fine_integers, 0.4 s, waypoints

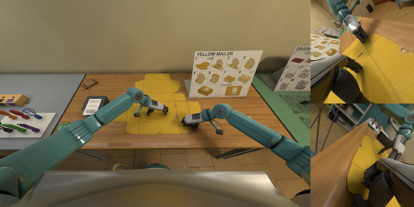R 375 -192 -2, 1 4 -100, 17 98 4, 7, tips 15 17 107, 20 34 76, 6 44 74. L 453 -13 15, 4 -2 -100, -9 100 -3, 96, tips 14 11 122, 21 -103 125, 4 -104 125. Base. Head 0 55. Camera 125 0 593, 58 0 -82, 0 -100 0
37545,-19214,-205,2660,31238,686,691,1530,1680,10659,1965,3356,7633,623,4385,7382,45253,-1255,1524,-1466,30962,-394,9600,1414,1052,12248,2116,-10260,12473,414,-10405,12532,0,0,0,-12,9560

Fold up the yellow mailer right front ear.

37622,-18239,2758,2646,31205,1277,647,1573,1708,10630,1966,3347,7632,622,4384,7370,45164,-933,194,-1422,31056,-56,8395,1213,352,12447,2116,-10266,12470,342,-10126,12696,8,-4,-1,-16,9560
